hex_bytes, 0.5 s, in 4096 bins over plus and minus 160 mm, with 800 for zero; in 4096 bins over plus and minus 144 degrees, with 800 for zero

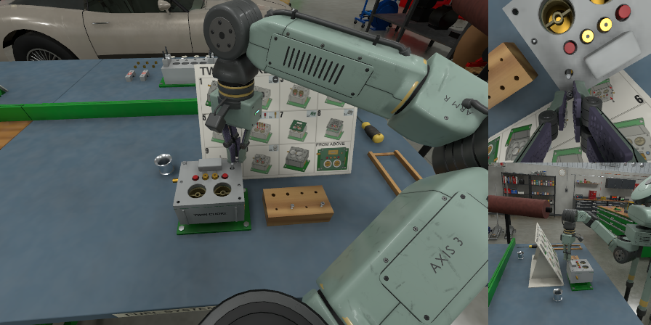R -13 324 356, 0 100 0, -88 0 48, 8. Base. Head 13 45. Camera 1316, 0 70 71, 100 0 0

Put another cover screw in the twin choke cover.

8147C28017FF802A87F45800800800800800
